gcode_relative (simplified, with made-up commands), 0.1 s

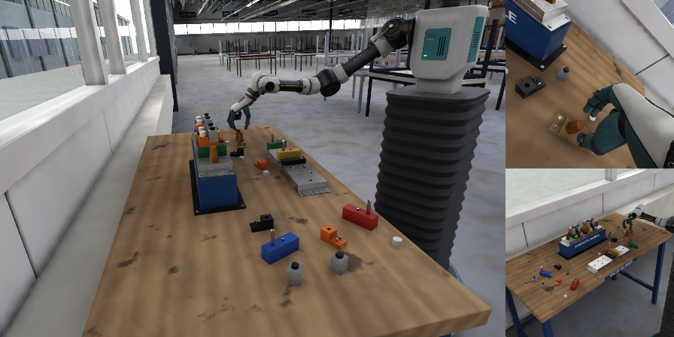R 513 -626 971, 0 0 -100, 86 -50 0, 35, tips 15 22 125, 24 72 125, 6 72 125, -10 40 66, -21 39 60. Base. Camera 1407 452 1327, -62 -69 -37, -74 68 -4

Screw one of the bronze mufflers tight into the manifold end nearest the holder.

G91 G1 X0.0 Y0.3 Z-9.0 A0.0 B0.0 C0.5 S35.2
